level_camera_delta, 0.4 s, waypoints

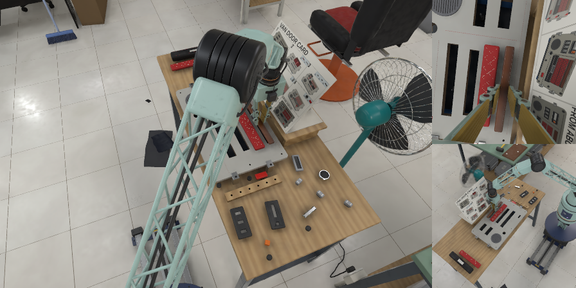R 201 944 792, 0 100 0, 93 0 36, 25. Base. Camera 1036, 0 82 57, 100 0 0

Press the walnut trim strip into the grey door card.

R500504500500499500488 B500500500
